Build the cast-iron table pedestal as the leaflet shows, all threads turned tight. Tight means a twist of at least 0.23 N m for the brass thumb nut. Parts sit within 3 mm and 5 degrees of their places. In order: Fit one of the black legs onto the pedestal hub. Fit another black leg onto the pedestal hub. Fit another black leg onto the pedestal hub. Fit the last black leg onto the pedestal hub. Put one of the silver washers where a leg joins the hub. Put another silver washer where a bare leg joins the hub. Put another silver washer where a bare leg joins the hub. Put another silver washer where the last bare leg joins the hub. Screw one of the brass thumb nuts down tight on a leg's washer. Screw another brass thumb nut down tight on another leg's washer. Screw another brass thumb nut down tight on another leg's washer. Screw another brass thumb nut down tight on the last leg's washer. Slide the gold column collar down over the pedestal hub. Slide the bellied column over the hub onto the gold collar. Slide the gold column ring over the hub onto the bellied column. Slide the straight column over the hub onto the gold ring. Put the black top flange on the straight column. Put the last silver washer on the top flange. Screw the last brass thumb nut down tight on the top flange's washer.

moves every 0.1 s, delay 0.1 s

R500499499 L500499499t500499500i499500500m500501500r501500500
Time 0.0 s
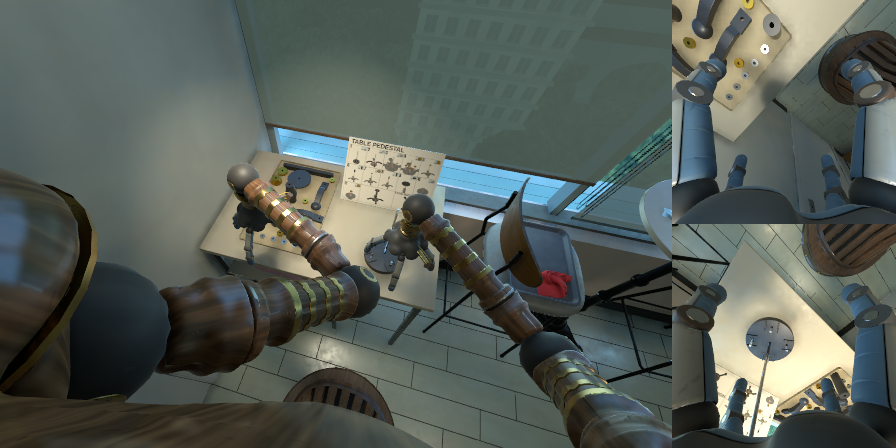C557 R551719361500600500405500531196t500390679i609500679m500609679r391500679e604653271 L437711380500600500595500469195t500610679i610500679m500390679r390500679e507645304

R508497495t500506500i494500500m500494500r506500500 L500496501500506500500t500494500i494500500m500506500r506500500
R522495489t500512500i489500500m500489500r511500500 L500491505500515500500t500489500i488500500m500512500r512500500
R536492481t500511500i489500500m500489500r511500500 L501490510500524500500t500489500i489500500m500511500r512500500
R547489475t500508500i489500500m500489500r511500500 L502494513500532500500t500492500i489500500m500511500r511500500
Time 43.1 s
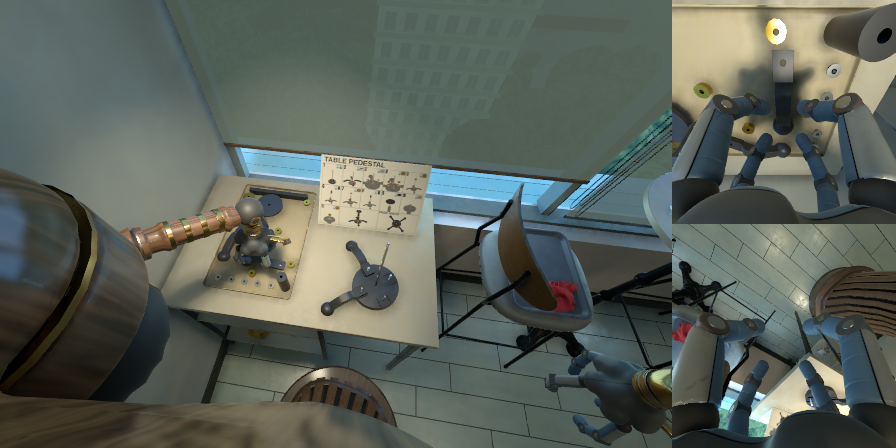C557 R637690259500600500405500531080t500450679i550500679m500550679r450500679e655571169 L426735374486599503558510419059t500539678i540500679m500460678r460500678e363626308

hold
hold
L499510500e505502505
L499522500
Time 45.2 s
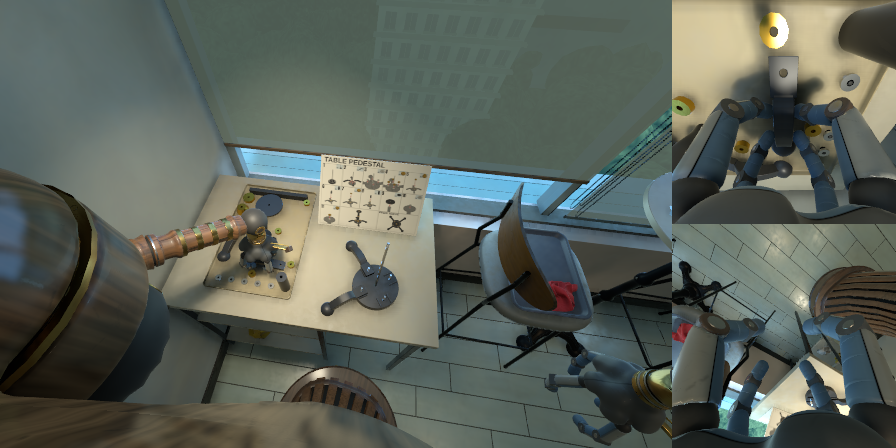C557 R637690259500600500405500531080t500450679i550500679m500550679r450500679e654571169 L426749374486599502558510419042t500530679i532499679m500468679r469501679e368632309

Lt500493496i489501494m499511494r510499495
Lt500485491i477502487m498523487r519498488
Lt500479488i467502481m498532481r527497482
Li470504483m497530483r525496484
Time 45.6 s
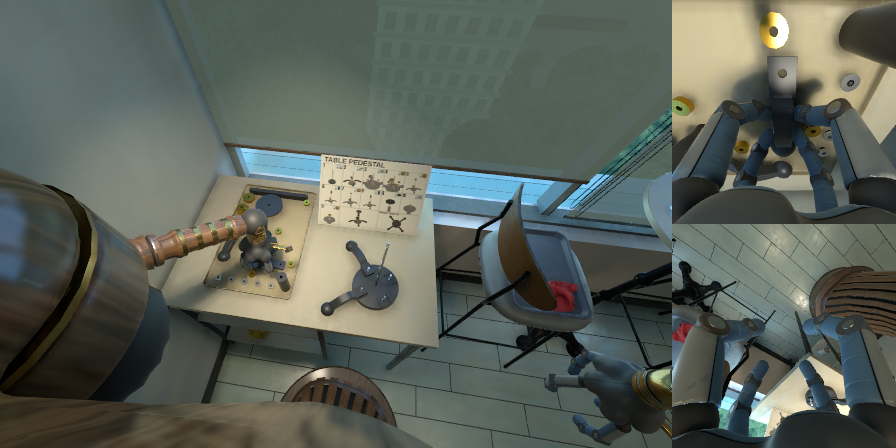C557 R637690259500600500405500531080t500450679i550500679m500550679r450500679e655571169 L426749374486599502558510419036t500528677i528496677m503472677r475503677e369632308

L500498499t500481490i474508485m494526485r523494486
L500494499i475510485m492524486
L500486499i475511486m492524487r523492487
L502477501500501500500e494490505
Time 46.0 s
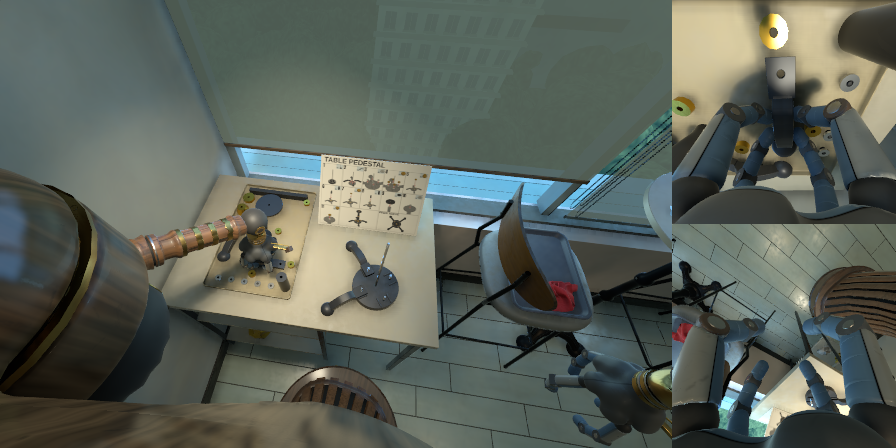C557 R637690259500600500405500531080t500450679i550500679m500550679r450500679e655571169 L426748374486599502558510419033t500527677i526495677m505475676r475504676e368632308

L506468502500503500500i475513485m491524486r523491486e494486510
L518470507499509501500e502488521
L537481514497517501500i475514485m490524486r523490486e517493536
L552491518496523500500e530495547
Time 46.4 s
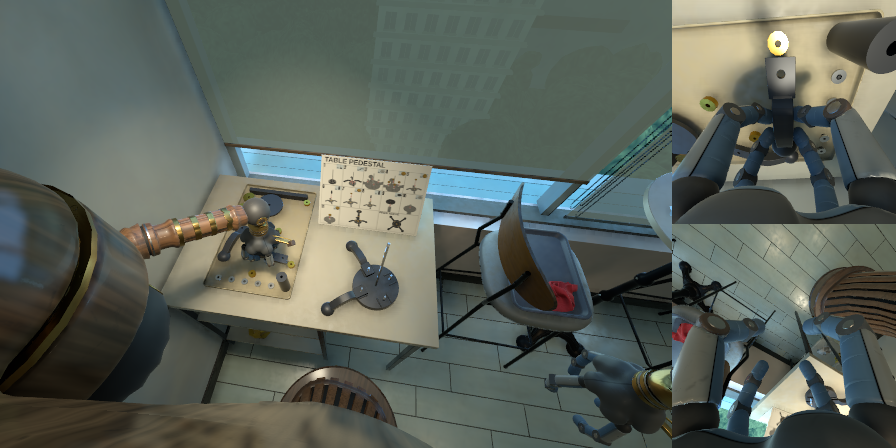C557 R638690259500600500405500531080t500450679i550500679m500550679r450500679e655571169 L432737377486599502549509413033t500527677i526495677m504475677r475504676e367627312

L559493520496526500500i475516485m489524486r523489486e538495551
L561493518496528500500e542494549
L562492514496529500500i475517485r523488486e545493546
L562492511496529499500t501481489i475518485m488524486r524487485e547493542
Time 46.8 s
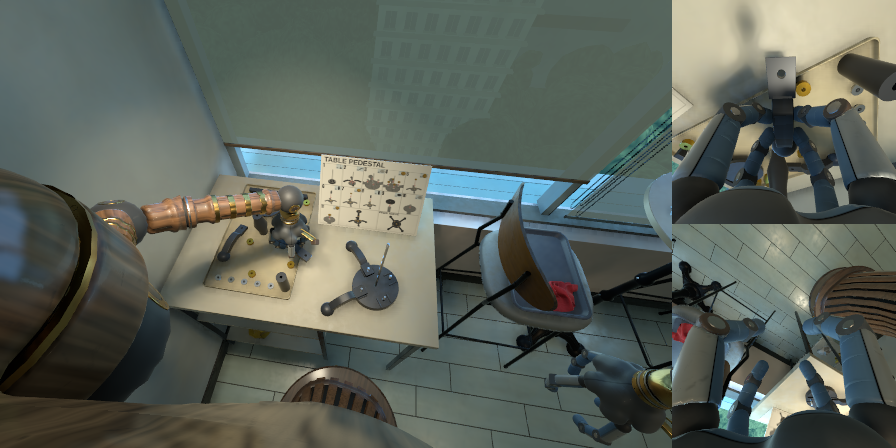C557 R637690259500600500405500531080t500450679i550500679m500550679r450500679e654571168 L458736384487599500511502401033t500527677i526495677m504475677r475504676e382625333

L562492509496530499500e549493538
L563492507497530499500t501481490i475519485m487524486r524486485e552492534
L563492504497529499500t501481490i475520485e554491530
L563492502496529498500e555492526
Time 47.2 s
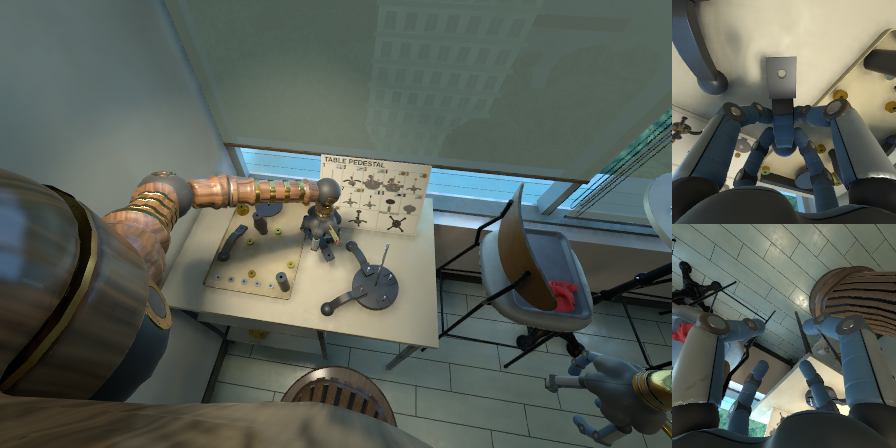C557 R637690259500600500405500531080t500450679i550500679m500550679r450500679e654571168 L486733388488599500465495406033t500527677i526495677m504475677r475504676e404622350

L563492501496530498500t501481489m486523486r524485484e556492522
L563492499497530498500e558492518
L563492496497530498500t501481489m485523486r524484484e559492514
L562492493497530498500e559493509
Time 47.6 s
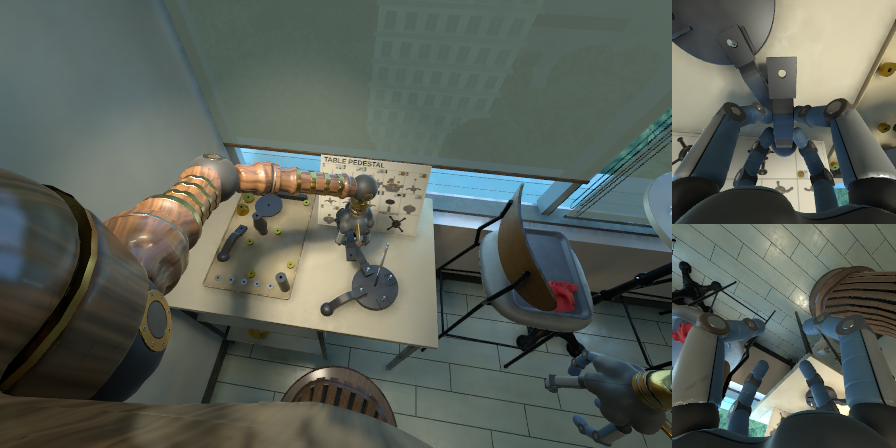C557 R637690259500600500405500531080t500450679i550500679m500550679r450500679e654571168 L514731388489599498427490432033t500527677i526496677m504475677r475504676e428618359

L562492492497530498500e560493505
L562491490498530498500t501481489m483524485r524483484e560493501
L561492487498529498500t501481489e560494496
L560492484497529498500t501481489e559494492
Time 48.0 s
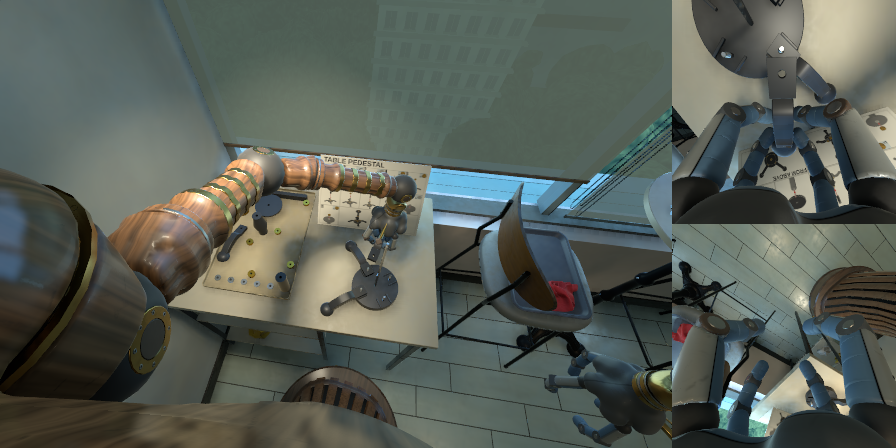C557 R637690259500600500405500531080t500450679i550500679m500550679r450500679e653571168 L542729385490599498405489472033t500527677i526495677m504475677r475503676e454615362

L559492479497529497500t501481489m482524485r524482484e558494489
L556493475498528497500t501481489e555496485
L550496472498527497500t501481489r524481484e550498482
L534503472498522498500t502481489m481524485e536503482
